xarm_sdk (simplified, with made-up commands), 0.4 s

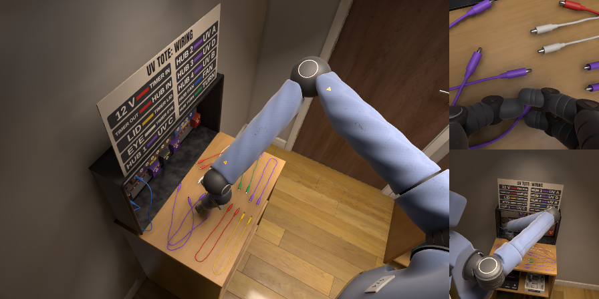R 724 -61 10, 35 -16 -92, -12 -99 12, 0, tips 0 -12 158, 15 2 159, -15 11 160. Base. Camera 311 341 1132, 41 -45 -79, -68 -73 7
arm.set_servo_cartesian([724.4, -60.8, 10.1, 172.6, -21.1, -4.2])
arm.set_gripper_position(0)
arm.move_thumb(0.0, -12.2, 158.0)
arm.move_index(15.2, 2.2, 158.7)
arm.move_middle(-15.2, 10.8, 160.3)
base.move(0.0, 0.0, 0.0)

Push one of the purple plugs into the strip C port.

arm.set_servo_cartesian([724.6, -61.0, 10.1, 172.6, -21.1, -4.2])
arm.set_gripper_position(9)
arm.move_thumb(0.0, -15.6, 158.4)
arm.move_index(15.2, 5.9, 158.8)
arm.move_middle(-15.2, 14.2, 160.6)
